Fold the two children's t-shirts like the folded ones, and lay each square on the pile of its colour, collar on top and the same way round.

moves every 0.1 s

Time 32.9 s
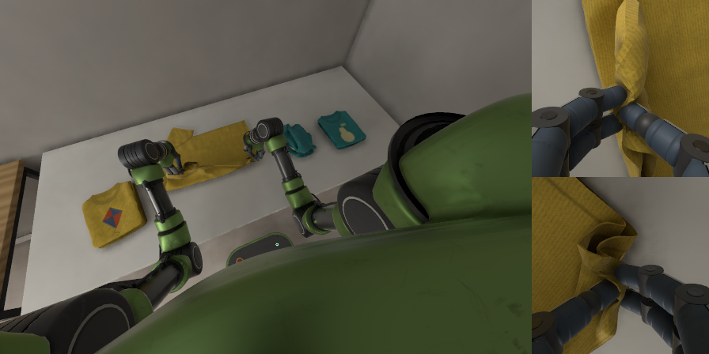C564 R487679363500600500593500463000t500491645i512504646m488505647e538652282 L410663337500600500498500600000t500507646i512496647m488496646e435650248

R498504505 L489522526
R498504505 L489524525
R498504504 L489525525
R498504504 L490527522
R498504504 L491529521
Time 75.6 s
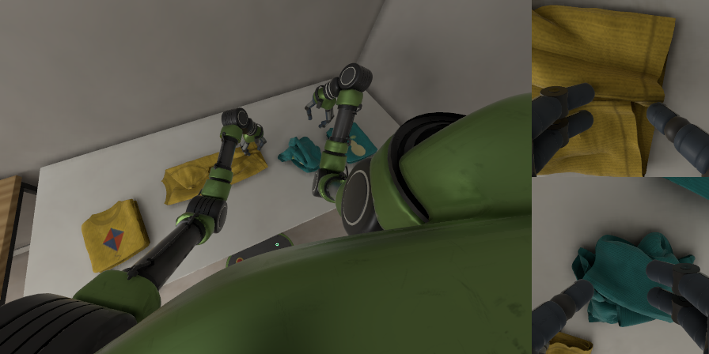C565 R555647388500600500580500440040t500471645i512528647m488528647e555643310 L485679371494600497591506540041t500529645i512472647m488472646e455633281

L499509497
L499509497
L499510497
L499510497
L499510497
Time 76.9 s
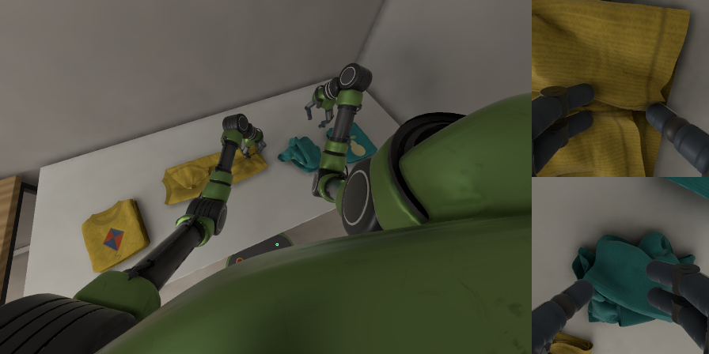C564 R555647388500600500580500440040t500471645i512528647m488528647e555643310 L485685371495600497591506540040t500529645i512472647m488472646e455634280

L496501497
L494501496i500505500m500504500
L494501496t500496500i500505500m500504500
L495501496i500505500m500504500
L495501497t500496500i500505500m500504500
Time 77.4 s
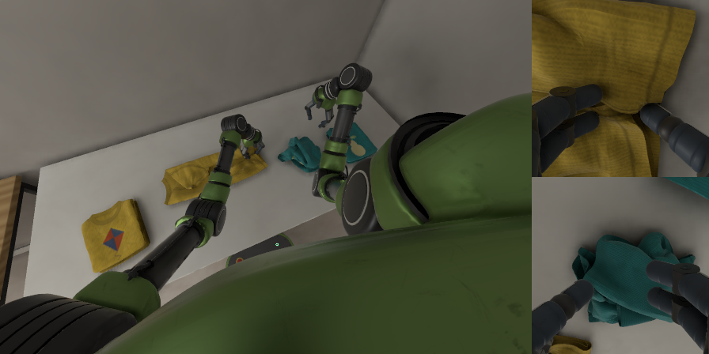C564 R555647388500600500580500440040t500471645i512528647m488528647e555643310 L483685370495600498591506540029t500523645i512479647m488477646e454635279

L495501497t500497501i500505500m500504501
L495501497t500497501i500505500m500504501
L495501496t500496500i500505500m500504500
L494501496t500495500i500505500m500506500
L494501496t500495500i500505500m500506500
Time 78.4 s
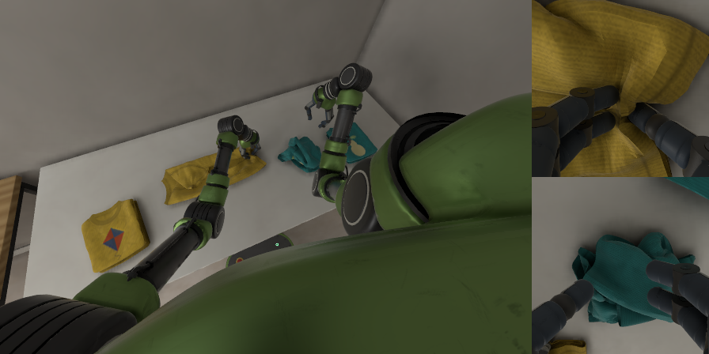C564 R555647388500600500580500440040t500471645i512528647m488528647e555643310 L480685369494600498591506540007t500514646i512490647m488489647e453636278

L496501497t500497500i500506500m500506500
Lt500499499i500507499m500507499
Li500507499m500507499
Lt500492497i500507497m500506497
Lt500482492i500513493m500512494
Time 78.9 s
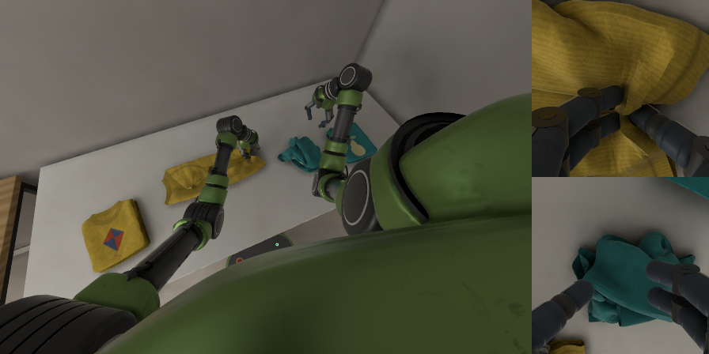C564 R555647388500600500580500440040t500471645i512528647m488528647e555643310 L479685368494600498591506540003t500515646i512495648m488496647e452637278

Lt500473486i500520488m500518489
Lt500472485i500521488m500519489
hold
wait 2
L499499498
L497490497501500499500
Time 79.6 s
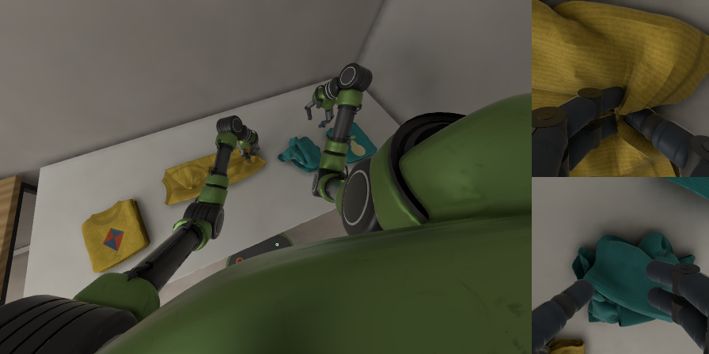C565 R555647388500600500580500440040t500471645i512528647m488528647e555643310 L479685368494600497591506540000t500511645i512496647m488497646e452637277

L495479496501500498500
L492470495502500497500
R499498498 L490465495502500496500
L487465494502500496500
L485464493501500496500
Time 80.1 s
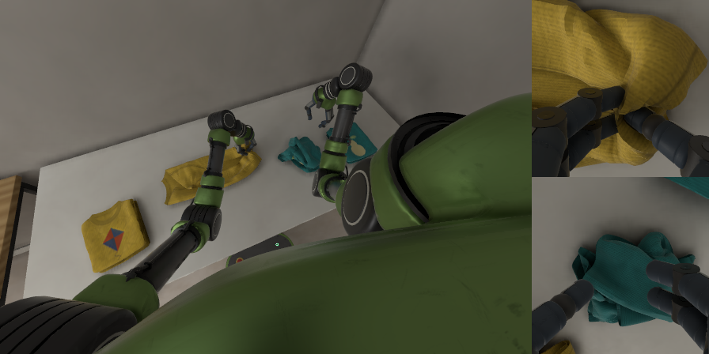C565 R555647388500600500580500440040t500471645i512528647m488528647e555643310 L476674367499600500592501540000t500511645i512496647m488497646e450638276

L484465492501500496500
L482466491501500496500
L481467491501500496500
L481469490501500497500
L485478493501500498500
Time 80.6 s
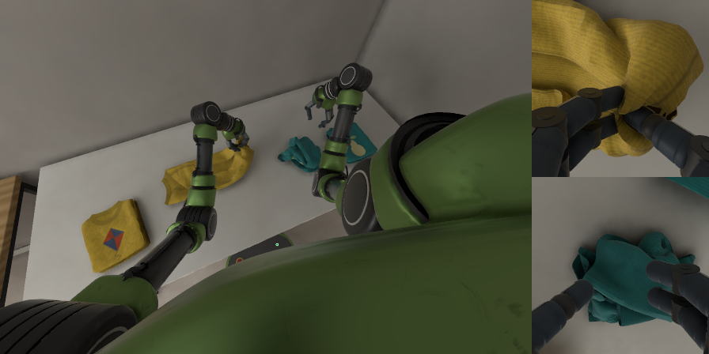C565 R555647388500600500580500440040t500471645i512528647m488528647e555643310 L469661364504600502591496540000t500511645i512496647m488497646e447638275

L491487495
hold
hold
hold
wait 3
L492491496501500499500
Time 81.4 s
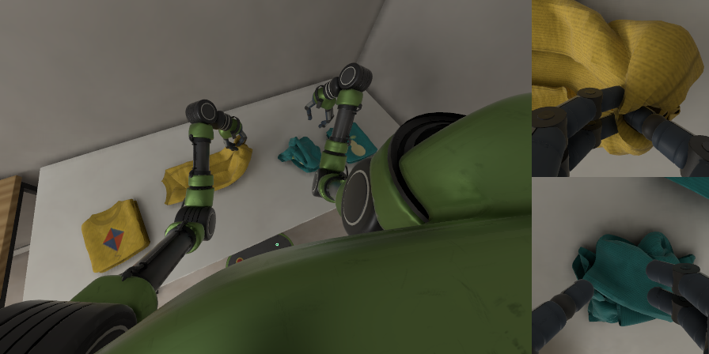C565 R555647388500600500580500440040t500471645i512528647m488528647e555643310 L468659363504600502592495540000t500511645i512496647m488497646e446638275

L485482492501500497500
L477476489501500496500
L474474487501500496500
L472476487501500496500
L471477487502500497500
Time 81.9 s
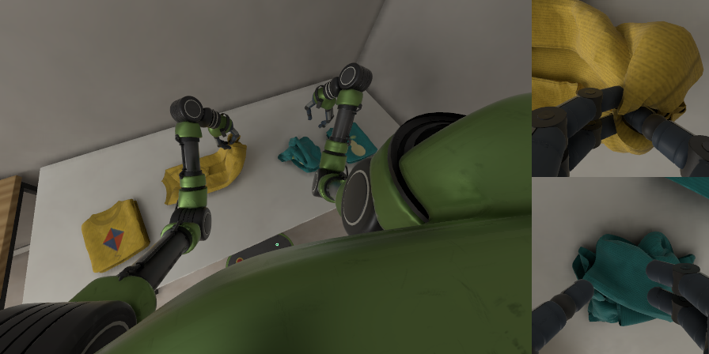C565 R555647388500600500580500440040t500471645i512528647m488528647e555643310 L460651360508600503591491540000t500511645i512496647m488497646e442639275

L471479486502500497500
L470481486502500497500
L469483485501500496500
L468485485501500496500
L468488485501500496500
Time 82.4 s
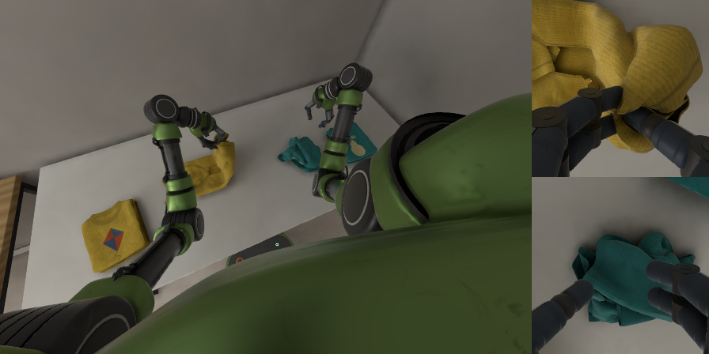C565 R555647388500600500580500440040t500471645i512528647m488528647e555643310 L449644355513599506591486540000t500511645i512496647m488497646e436639273

L468490485501500496500
L467493485502500497500
L467494485502500497500
L468497485502500497500
L468499485501500496500
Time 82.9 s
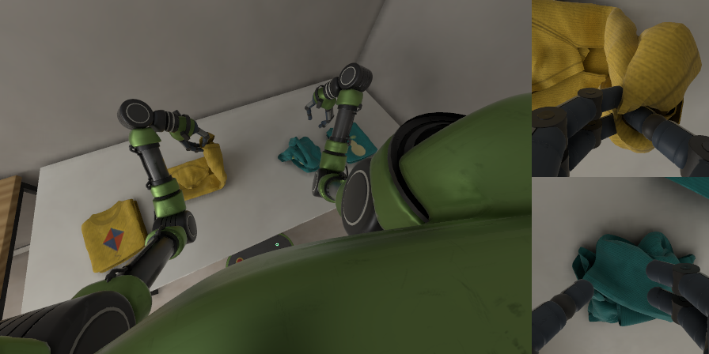C565 R555647388500600500580500440040t500471645i512528647m488528647e555643310 L436641350518598508590480539000t500511645i512496646m488497646e430640270

L468502485501500496500
L469505485501500496500
L470507486501500496500
L470509486502500497500
L471512487502500497500
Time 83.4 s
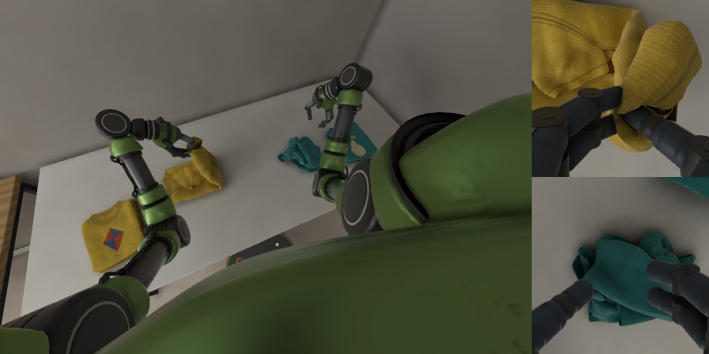C564 R555647388500600500580500440040t500471645i512528647m488528647e555643310 L424643344523597510589475539000t500511645i512496646m488497646e425642266

L472514487502501497500
L473516487501500496500
L475518488501500496500
L476520488501500496500
L477522489502500497500
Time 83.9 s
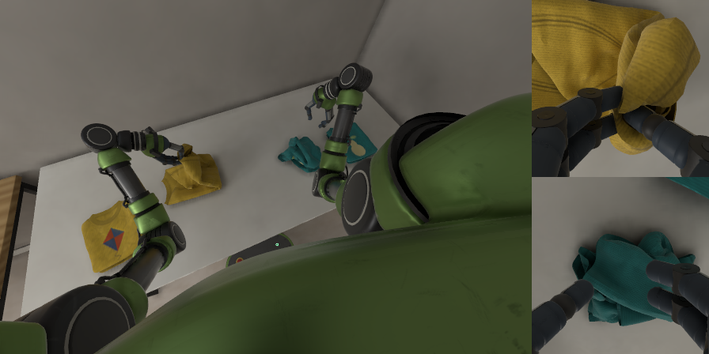C564 R555647388500600500580500440040t500471645i512528647m488528647e555643310 L415649340527595512587470538000t500511645i512496646m488497646e422643261

L479523489502500497500
L481523491502500497500
L487517493
hold
hold
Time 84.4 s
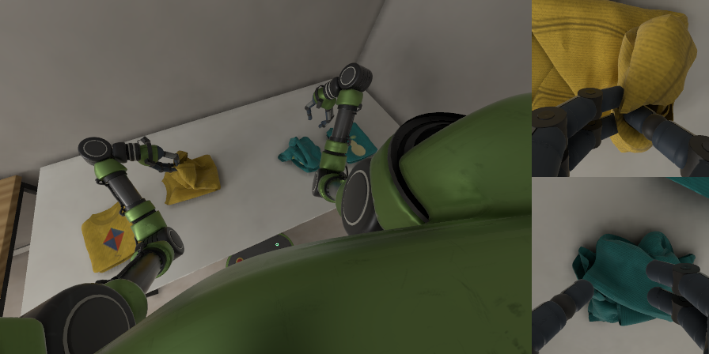C564 R555647388500600500580500440040t500471645i512528647m488528647e555643310 L407658337531594514586466537000t500511645i512496646m488497646e420644257

hold
L500500499
hold
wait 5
L495505497501500498500
L490511495501500497500
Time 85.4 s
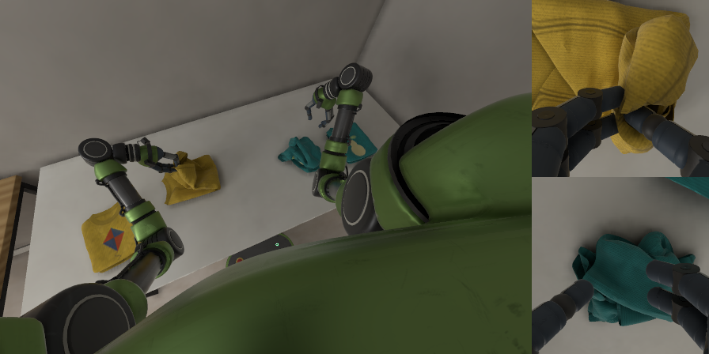C564 R555647388500600500580500440040t500471645i512528647m488528647e555643310 L406659337532594514586465537000t500511645i512496646m488497646e420644257

L486517493502500496500
L486519493502500496500
L487520493
L488521493501500498500
L488521494501500498500
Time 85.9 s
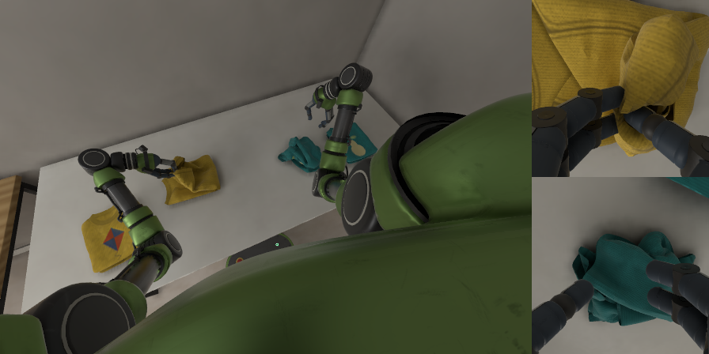C564 R555647388500600500580500440040t500471645i512528647m488528647e555643310 L401666335536592516584461537000t500511645i512496646m488497646e419645255

L489522494
L491522495
L493522495
L495516497
hold
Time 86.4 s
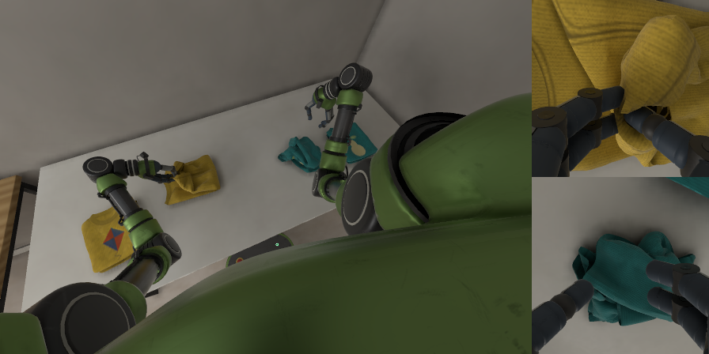C564 R555647388500600500580500440040t500471645i512528647m488528647e555643310 L398675333537591516584459537000t500511645i512496646m488497646e418645253

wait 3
L501499499t500475486
Lt500485492i500510494m500508495
L501498499t500503499i500491499m500490500
Lt500516501i500478501m500480501
Lt500520502i500477501m500477501
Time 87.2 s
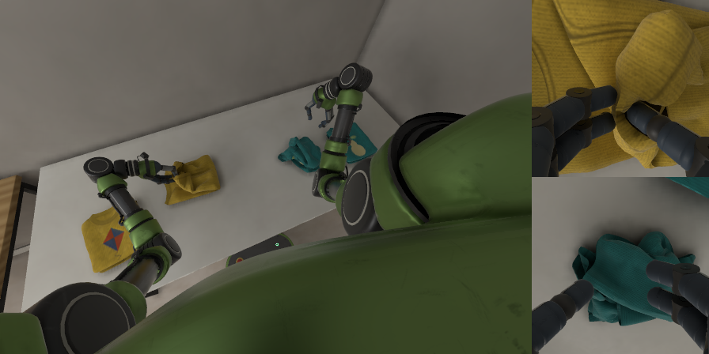C564 R555647388500600500580500440040t500471645i512528647m488528647e555643310 L398675333537591516584459537016t500518645i512485646m488486646e418645253

Li500480501m500479501
L501498499t500508500i500491500m500489500
Lt500502500m500496500
hold
L500499499t500499500i500501500
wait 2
L500499499
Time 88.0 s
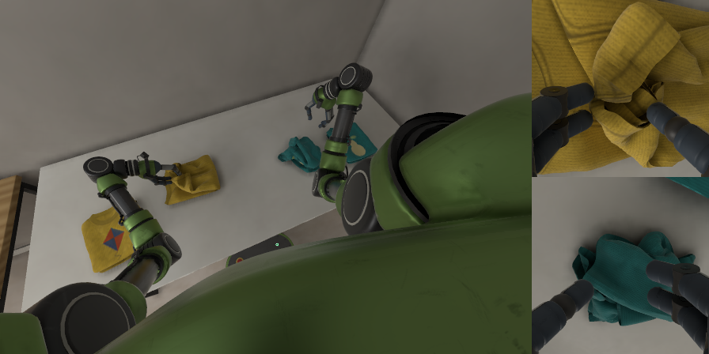C564 R555647388500600500580500440040t500471645i512528647m488528647e555643310 L398674333537591516584459537041t500529646i512472647m488472647e419645253

hold
L498494498499500502500
L494485496498500505500
L492476496496499509500
L496470498495498511500
L503469502494496513500
